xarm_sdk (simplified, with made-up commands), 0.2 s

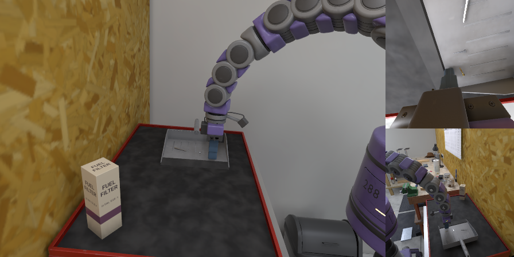R 527 -284 22, -1 1 -100, -20 -98 -1, 0. Camera 703 461 427, -13 -92 -38, -99 11 6
arm.set_servo_cartesian([527.2, -283.8, 22.0, -179.2, 0.5, -11.4])
arm.set_gripper_position(0)

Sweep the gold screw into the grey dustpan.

arm.set_servo_cartesian([526.4, -282.3, 22.3, -179.2, 0.5, -11.4])
